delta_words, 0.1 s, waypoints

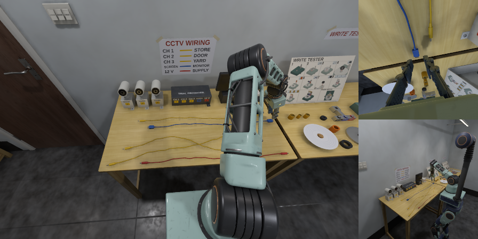R 560 664 569, 41 91 7, -15 -1 99, 33. Base. Camera 739, 0 79 62, 100 0 0

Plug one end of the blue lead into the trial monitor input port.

R down 1 away 1 tipaway 0 B500500500
